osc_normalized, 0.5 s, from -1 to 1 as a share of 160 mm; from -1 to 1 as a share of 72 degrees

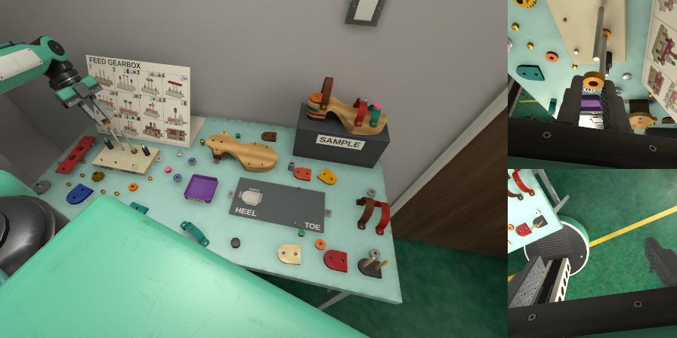R 495 -412 522, 0 0 -100, 0 -100 0, 110. L 419 735 168, -4 -47 -88, 100 -9 0, 21. Base. Head 27 52. Camera 120 36 658, 55 28 -79, 46 -89 0

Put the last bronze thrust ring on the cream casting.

[0.000, 0.000, 0.000, 0.000, 0.000, 0.000, -1.00, -0.006, 0.014, -0.055, 0.000, 0.000, 0.000, 0.99, 0.000, 0.000, 0.000, 0.000, 0.000]
